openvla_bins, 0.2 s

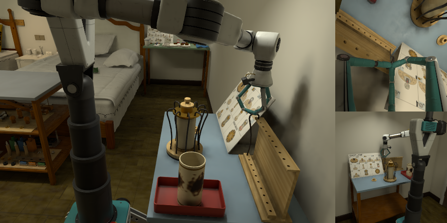R 335 33 938, -2 91 42, 0 -42 91, 0, tips 0 -6 163, 3 5 166, -5 5 165. Base. Camera 601, 2 -91 -42

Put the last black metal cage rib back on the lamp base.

125 107 122 128 128 128 31 128 129 128 127 127 127 129 127 127 128 128 128
